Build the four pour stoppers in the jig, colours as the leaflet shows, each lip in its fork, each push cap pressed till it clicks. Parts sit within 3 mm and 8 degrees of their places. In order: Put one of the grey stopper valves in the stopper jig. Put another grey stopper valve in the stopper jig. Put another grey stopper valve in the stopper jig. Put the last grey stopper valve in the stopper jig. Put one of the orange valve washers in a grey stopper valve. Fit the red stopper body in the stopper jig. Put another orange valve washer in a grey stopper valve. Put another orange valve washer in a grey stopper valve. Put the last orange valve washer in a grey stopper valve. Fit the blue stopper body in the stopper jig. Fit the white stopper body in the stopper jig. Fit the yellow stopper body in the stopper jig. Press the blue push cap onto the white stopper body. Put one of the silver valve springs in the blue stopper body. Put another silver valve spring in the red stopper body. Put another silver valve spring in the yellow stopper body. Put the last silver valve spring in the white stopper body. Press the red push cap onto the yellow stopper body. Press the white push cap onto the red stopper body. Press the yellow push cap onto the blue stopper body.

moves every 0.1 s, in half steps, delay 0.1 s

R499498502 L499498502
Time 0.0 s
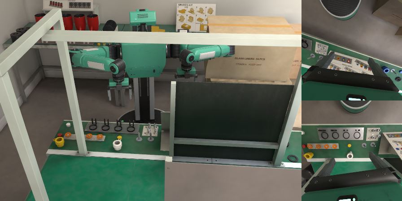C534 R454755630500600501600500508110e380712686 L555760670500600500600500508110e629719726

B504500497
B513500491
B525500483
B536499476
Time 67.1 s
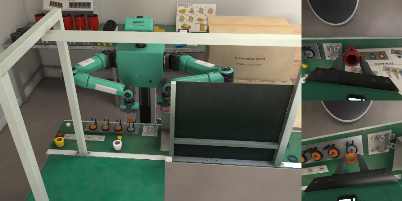C534 R465804641500600500600500491037e377726656 L524795643500600500596500472052e615735661

R499504502
hold
hold
hold
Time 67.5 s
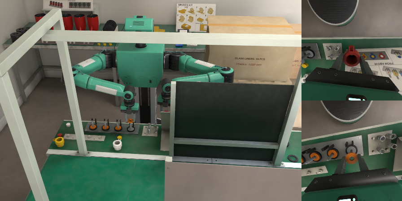C534 R466806641500600500600500491037e377727656 L524795643500600500596500472052e615735661

hold
hold
R496498503
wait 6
R499508502
R498518499
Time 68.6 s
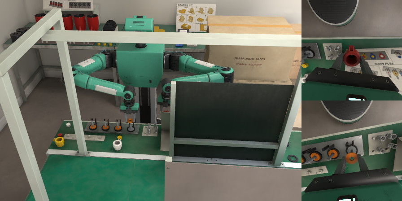C534 R465806641500600500600500491037e377727656 L524795643500600500596500472052e615735661

R498522499
R499522502
R499526502
R499532502
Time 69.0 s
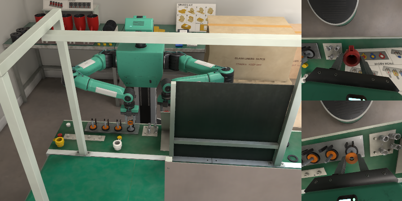C534 R465810641500600500600500491037e377730655 L524795643500600500596500472052e615735661

R499536502
R499536502
R498528504
R499516502498500499500
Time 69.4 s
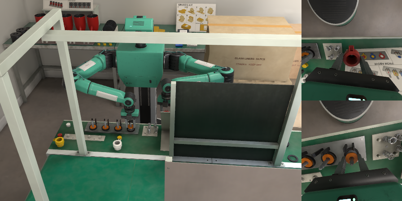C534 R465818641500600500600500490037e378735654 L524795643500600500596500472052e615735661

R499506502
hold
hold
hold
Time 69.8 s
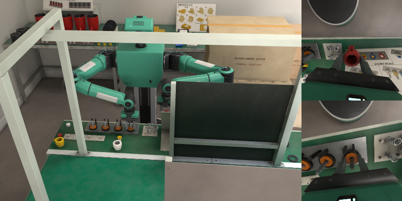C534 R465821641500600500600500491037e378736654 L524795643500600500596500472052e615735661

R499498502500500500513
hold
hold
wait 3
R499492502
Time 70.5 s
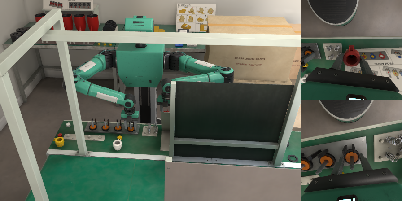C534 R465821641500600500600500491050e378736654 L524795643500600500596500472052e615735661

R499478502
R497460501 L492498503
R491440500e488464510 L479498501
R471436494e472460519 L455498499
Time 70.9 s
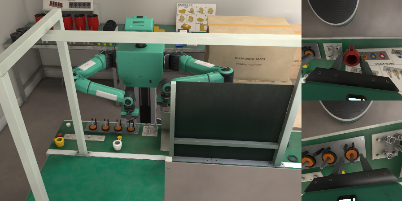C534 R465814641500600500600500491050e377734655 L523795643500600500596500472052e614735661

R442448486e452470531 L428498499
R417466477500502500522 L409496498
R404478472 L398496496
R401486473500502500500 L394496496
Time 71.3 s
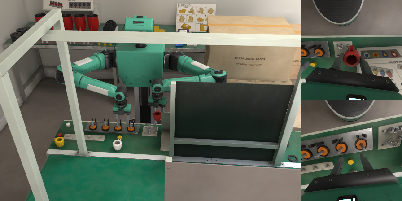C534 R451805637500600500599500490064e367727662 L506795642500600500596500472052e601734650

R399488472 L395496497e392492448
R401486473501502503500 L395498497e394492456
R405486475501504503500 L398498496e397500464
R415488476 L409498498e406502473
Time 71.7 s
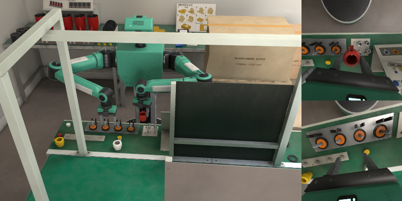C534 R429802630500600500599500488072e352727673 L483795641500600500596500472052e578732638

R430490479 L422498498
R448492487 L442500499
R470494493 L462504500
R487494495 L479506501
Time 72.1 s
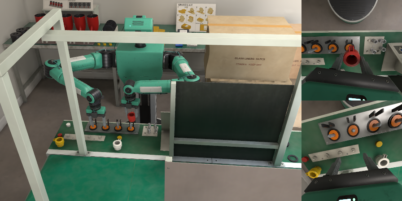C534 R416801626500600500599500488072e343728682 L468795640500600500596500472052e560732634

R496496498 L494508499
L502506501
L504504502
hold
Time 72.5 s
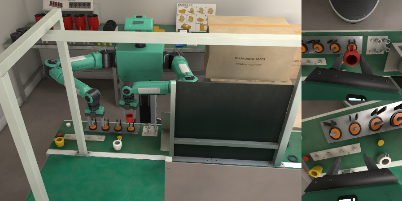C534 R414800625500600500599500488072e343728683 L465797640500600500596500472052e557734633

hold
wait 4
R506498501
hold
L504500502
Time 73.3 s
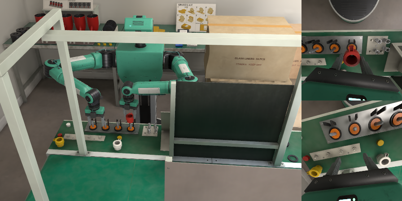C534 R414800625500600500599500488072e343728683 L465797640500600500596500472052e557734633

hold
hold
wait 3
L501506503
L501514503500502500500
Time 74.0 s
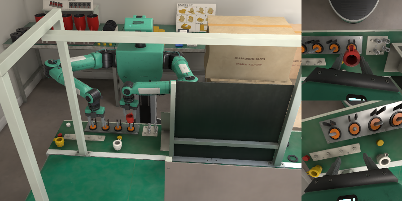C534 R414800625500600500599500487072e343728683 L465798640500600500596500472052e558734633

L502520501
L502524501
L502530501
L502534501
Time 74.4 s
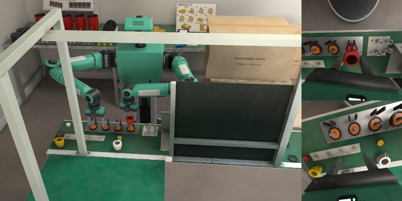C534 R414800625500600500599500487072e343728683 L465802640500600500596500471052e557737633

L502534501
L502528501
L501520503
L501514503
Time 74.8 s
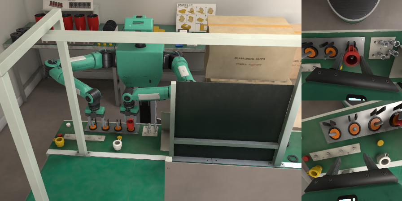C534 R414800625500600500599500487072e343728683 L465810640500600500596500471052e557741633

L502508501
hold
hold
hold
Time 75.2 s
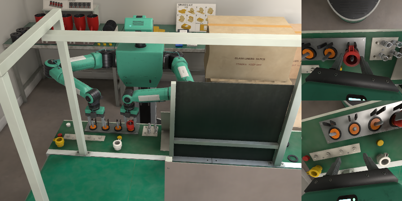C534 R414800625500600500599500487072e343728683 L465812640500600500596500471052e557742633

R512498495 L503498504500500500514
R524502485
R545506469 L502498501
R562510455e555500443 L502496501
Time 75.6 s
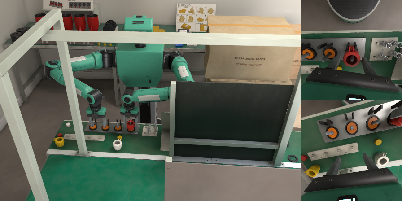C534 R418801623500600500599500487072e345728680 L465812640500600500596500471066e557742633

R572512448e568504434 L502486501
R579512444e575508433 L508476502
R578514446498500499500e577508439 L529474506500498500500
R575514447 L555476511500496500506
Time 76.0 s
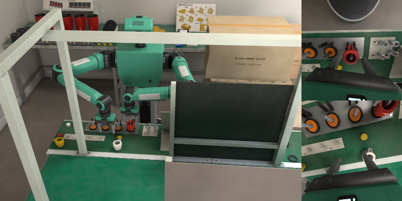C534 R434804611500600500599500488072e359729667 L466809640500600500596500471066e557741633

R564512455 L587484514500488500500e583482518
R552510466 L612492518500476500500e609488530
R533512479 L624496522500462500500
R517512489 L628498524500448500500
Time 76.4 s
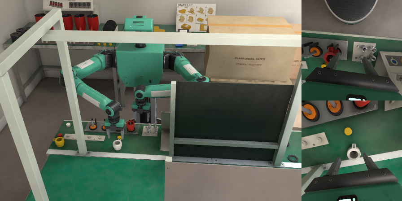C534 R447807601500600500599500487072e373731657 L487806643500600500599500484072e575737637

R505510496 L630498523501436498500
R500506500 L630498523501428498500
R499504502 L628500522500426500500e624502594
L628500522500426500500e620500608
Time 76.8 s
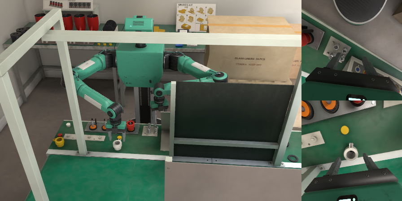C534 R448810600500600500599500487072e376733656 L516806648500600500594500534072e604738652

L627498521501426498500
R499500502 L628498522501424498500
L628500519501424498500
R499498502 L628498515500426500500
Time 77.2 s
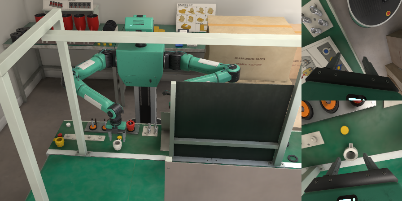C534 R448810600500600500599500487072e376732655 L541806652500600500566500575072e629740679

L628498506500426500500
L629498495501424498500
L625498482501426498500e521516601
L625498468501426498500e513514579
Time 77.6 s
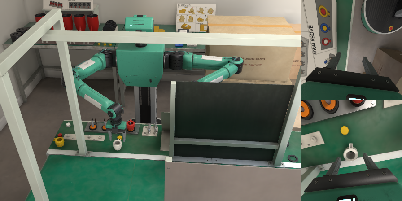C534 R448810600500600500599500487072e376733655 L573806653499600500507500600072e642743711

L624498461501426498500e507508556
L622498457499428497500e503502538
L622498457499426497500e500502525
L622496456499426497500e500502509
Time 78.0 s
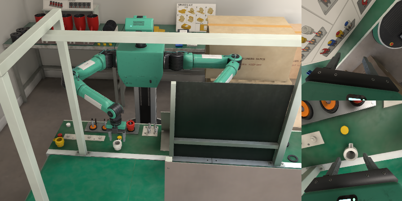C534 R448810600500600500599500487072e376733655 L601806644500600500453500588072e644745726

L622496456499432497500e499502497
L620498456498440499500
L614498458498454499500
L609498460499466497500
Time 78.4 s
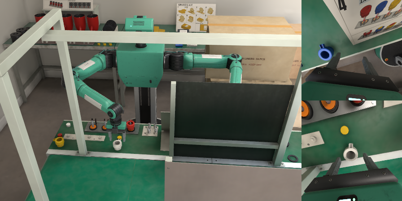C534 R448810600500600500599500487072e376733655 L628806635499600500416499554072e644745728

L591498464499480497500
L571500472499490497500
L546504481
L527508487
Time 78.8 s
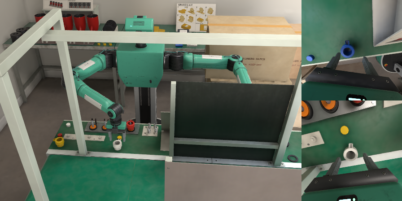C534 R448810600500600500599500487072e376733655 L647807629500600500409500542072e644745723

L510508494
L501508498500500500500
hold
L497500501
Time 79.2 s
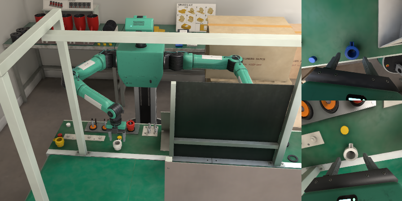C534 R448810600500600500599500487072e376733656 L650809628500600500409500542072e644744721

hold
L497498501
hold
L499498502
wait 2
R496498503 L496496503
hold
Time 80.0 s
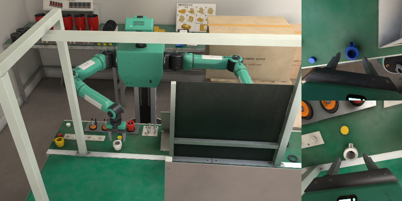C534 R448810600500600500599500487072e376733655 L650809628500600500409500542072e644744720

R496498503
L497496501
hold
hold
R497508501 L497508501
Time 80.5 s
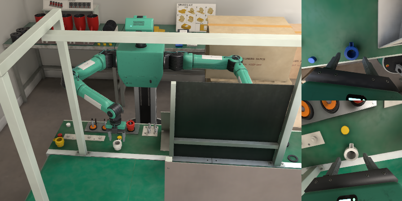C534 R448810600500600500599500487072e375733656 L649809628500600500409500542072e644744720

R495520502500502500500 L498518499498502499500
R495532502 L498528499
R496534503 L498532499
R499526502 L500524500
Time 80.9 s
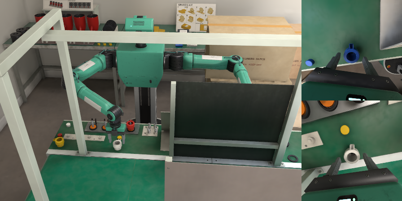C534 R447815600500600500599500487072e375735655 L649814627500600500410500543072e644745720

R499516502 L499514502
L498506504500500500500
hold
R497498501
